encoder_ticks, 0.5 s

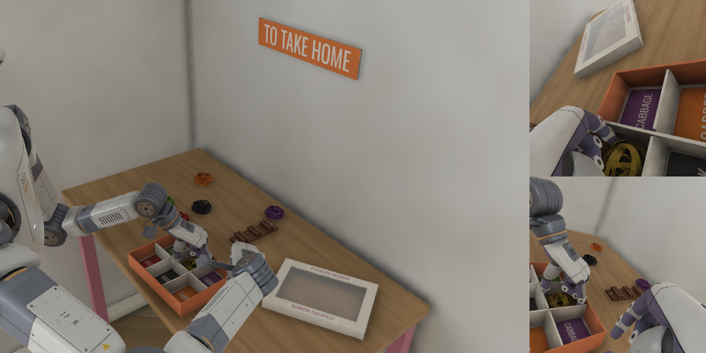R joints 60 48 -74 95 117 -44 -39, 521 -80 128, -15 40 -91, 40 86 31, 5, tips 15 32 125, 15 62 125, 7 43 74, -10 40 66, -22 39 59. L joints 5 14 -23 118 11 -79 7, 467 101 18, 0 0 -100, -93 37 0, 40, tips 15 -9 124, 15 -84 125, 6 -44 66, -10 -41 59, -22 -41 53. Torso joints 679. Base. Camera 288 -907 905, 30 81 -51, 94 -33 3
2735,2591,1201,3124,3378,1552,1599,5,15,32,125,15,62,125,7,43,74,-10,40,66,-22,39,59,2104,2202,1783,3388,2173,1145,2132,40,15,-9,124,15,-84,125,6,-44,66,-10,-41,59,-22,-41,53,679,0,0,2048

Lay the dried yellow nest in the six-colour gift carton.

2735,2591,1201,3124,3378,1552,1599,5,15,32,125,15,63,126,7,43,74,-10,40,66,-22,39,59,2103,2202,1783,3388,2173,1146,2132,43,15,-7,124,15,-86,125,6,-44,66,-10,-41,59,-21,-40,54,679,0,0,2048
